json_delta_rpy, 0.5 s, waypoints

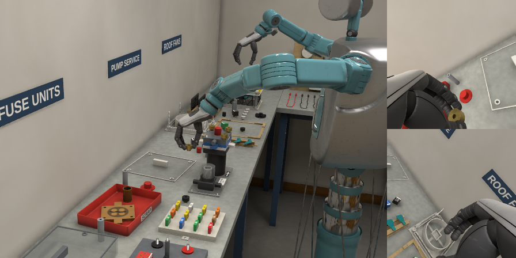R 473 -339 345, 1 0 -100, 97 26 0, 36, tips 14 21 124, 24 72 125, 6 73 125. L 556 299 157, 0 0 -100, -93 -37 0, 16, tips 15 -30 124, 24 -60 125, 6 -62 126. Base. Camera 190 1695 699, 23 -92 -32, -97 -26 4

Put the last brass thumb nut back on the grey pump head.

{"right": {"position": {"x": 0.2, "y": -0.2, "z": -0.3}, "thumb": {"thumb_x": 0.1, "thumb_y": -0.2, "thumb_z": 0.0}, "index": {"index_x": 0.0, "index_y": 0.1, "index_z": 0.0}, "middle": {"middle_x": 0.0, "middle_y": 0.1, "middle_z": 0.0}}, "left": {"position": {"x": -19.6, "y": -51.0, "z": 37.2}, "rotation": {"roll": 0.1, "pitch": 0.2, "yaw": 42.6}, "grip": 0.01, "thumb": {"thumb_x": 0.7, "thumb_y": -12.8, "thumb_z": -3.6}, "index": {"index_x": -1.2, "index_y": 6.6, "index_z": -2.1}, "middle": {"middle_x": -0.4, "middle_y": 7.4, "middle_z": -2.8}}, "base": {"forward": 0.0, "left": 0.1, "turn_left": 0.0}}
